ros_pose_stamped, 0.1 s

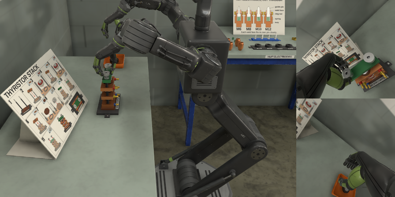R 432 -332 229, 0 1 -100, 100 1 0, 42, tips 15 18 124, 21 75 125, 4 75 125, -13 76 121, -27 78 109. L 431 55 197, 0 7 -100, -100 3 0, 27, tips 16 -25 124, 21 -68 126, 4 -67 126, -12 -61 121, -28 -62 109. Base. Camera 290 1220 755, -3 -86 -51, -100 3 2
right_pose: {position: {x: 0.4319, y: -0.3317, z: 0.2286}, orientation: {x: -0.704, y: -0.710, z: -0.001, w: 0.005}}
right_gripper: {position: 0.0418}
right_thumb: {thumb_x: 0.0150, thumb_y: 0.0185, thumb_z: 0.1241}
right_index: {index_x: 0.0210, index_y: 0.0754, index_z: 0.1251}
right_middle: {middle_x: 0.0035, middle_y: 0.0751, middle_z: 0.1250}
right_ring: {ring_x: -0.0125, ring_y: 0.0757, ring_z: 0.1212}
right_little: {little_x: -0.0274, little_y: 0.0776, little_z: 0.1095}
left_pose: {position: {x: 0.4306, y: 0.0549, z: 0.1974}, orientation: {x: -0.695, y: 0.718, z: 0.025, w: 0.025}}
left_gripper: {position: 0.0270}
left_thumb: {thumb_x: 0.0157, thumb_y: -0.0255, thumb_z: 0.1243}
left_index: {index_x: 0.0206, index_y: -0.0681, index_z: 0.1256}
left_middle: {middle_x: 0.0038, middle_y: -0.0667, middle_z: 0.1260}
left_ring: {ring_x: -0.0123, ring_y: -0.0606, ring_z: 0.1214}
left_little: {little_x: -0.0278, little_y: -0.0623, little_z: 0.1095}
base: {forward: 0.0000, left: 0.0000, turn_left: 0.000}

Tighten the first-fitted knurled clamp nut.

right_pose: {position: {x: 0.4319, y: -0.3319, z: 0.2284}, orientation: {x: -0.704, y: -0.710, z: -0.001, w: 0.005}}
right_gripper: {position: 0.0419}
right_thumb: {thumb_x: 0.0151, thumb_y: 0.0182, thumb_z: 0.1241}
right_index: {index_x: 0.0210, index_y: 0.0755, index_z: 0.1251}
right_middle: {middle_x: 0.0035, middle_y: 0.0752, middle_z: 0.1250}
right_ring: {ring_x: -0.0125, ring_y: 0.0758, ring_z: 0.1212}
right_little: {little_x: -0.0273, little_y: 0.0780, little_z: 0.1087}
left_pose: {position: {x: 0.4216, y: 0.0512, z: 0.1974}, orientation: {x: -0.699, y: 0.715, z: 0.004, w: -0.001}}
left_gripper: {position: 0.0328}
left_thumb: {thumb_x: 0.0157, thumb_y: -0.0215, thumb_z: 0.1243}
left_index: {index_x: 0.0206, index_y: -0.0721, index_z: 0.1256}
left_middle: {middle_x: 0.0048, middle_y: -0.0707, middle_z: 0.1260}
left_ring: {ring_x: -0.0123, ring_y: -0.0656, ring_z: 0.1214}
left_little: {little_x: -0.0278, little_y: -0.0673, little_z: 0.1095}
base: {forward: -0.0002, left: -0.0001, turn_left: 0.000}
